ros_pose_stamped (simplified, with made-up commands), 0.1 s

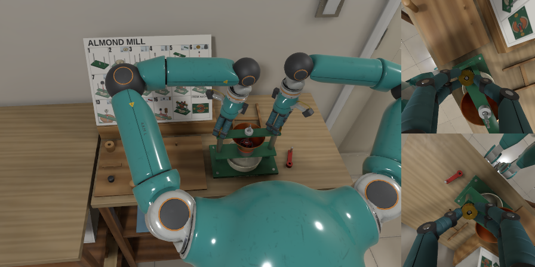R 406 -113 181, 0 0 -100, -68 74 0, 19, tips 0 -18 145, 12 19 146, -12 18 146. L 407 66 182, 5 17 -98, 88 -48 -4, 20, tips 0 17 145, 12 -20 147, -12 -18 146. Base. Camera -191 207 890, 63 -8 -77, -9 -100 2
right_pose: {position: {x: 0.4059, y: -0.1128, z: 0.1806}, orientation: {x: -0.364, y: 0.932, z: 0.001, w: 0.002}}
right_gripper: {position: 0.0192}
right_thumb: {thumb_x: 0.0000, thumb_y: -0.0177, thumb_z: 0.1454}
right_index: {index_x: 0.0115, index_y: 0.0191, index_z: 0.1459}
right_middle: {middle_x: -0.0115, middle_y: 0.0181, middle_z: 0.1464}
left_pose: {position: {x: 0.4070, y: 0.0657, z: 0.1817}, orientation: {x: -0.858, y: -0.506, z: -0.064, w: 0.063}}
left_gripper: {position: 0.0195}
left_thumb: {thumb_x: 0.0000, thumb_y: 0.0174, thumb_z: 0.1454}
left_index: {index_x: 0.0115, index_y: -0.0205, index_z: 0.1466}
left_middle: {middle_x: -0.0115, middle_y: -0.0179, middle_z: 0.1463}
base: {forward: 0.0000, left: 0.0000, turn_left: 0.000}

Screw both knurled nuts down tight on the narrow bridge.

right_pose: {position: {x: 0.4045, y: -0.1128, z: 0.1806}, orientation: {x: -0.127, y: 0.992, z: 0.001, w: 0.002}}
right_gripper: {position: 0.0042}
right_thumb: {thumb_x: 0.0000, thumb_y: -0.0029, thumb_z: 0.1394}
right_index: {index_x: 0.0115, index_y: 0.0093, index_z: 0.1423}
right_middle: {middle_x: -0.0115, middle_y: 0.0074, middle_z: 0.1424}
left_pose: {position: {x: 0.4064, y: 0.0654, z: 0.1817}, orientation: {x: -0.954, y: -0.288, z: -0.077, w: 0.046}}
left_gripper: {position: 0.0044}
left_thumb: {thumb_x: 0.0000, thumb_y: 0.0024, thumb_z: 0.1394}
left_index: {index_x: 0.0115, index_y: -0.0075, index_z: 0.1426}
left_middle: {middle_x: -0.0115, middle_y: -0.0069, middle_z: 0.1423}
base: {forward: 0.0002, left: 0.0000, turn_left: 0.000}
